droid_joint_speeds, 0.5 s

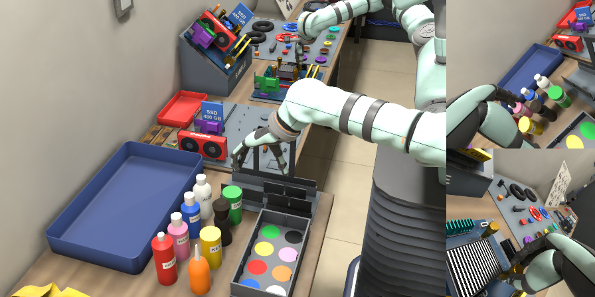R joints 83 90 -79 105 93 -102 142, 526 -463 62, 0 1 -100, 34 -94 -1, 10, tips 12 27 104, 20 50 105, 6 51 105. L joints 69 128 -46 123 -90 66 -172, 424 407 234, -6 0 -100, -100 -1 6, 81, tips 13 10 103, 18 -89 104, 3 -90 105. Torso joints 159. Base. Camera 216 1151 841, 30 -76 -58, -94 -34 -4

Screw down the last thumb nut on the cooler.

[-0.09, 0.12, 0.06, 0.12, -0.23, 0.31, -0.40, 0.78, -0.003, -0.033, 0.009, 0.005, 0.016, 0.004, 0.002, 0.021, 0.007, 0.00, 0.01, -0.01, 0.01, 0.01, -0.01, 0.00, 0.00, 0.000, 0.000, 0.000, 0.000, 0.000, 0.000, 0.000, 0.000, 0.000, 0.001, 0.000, 0.000, -0.002]
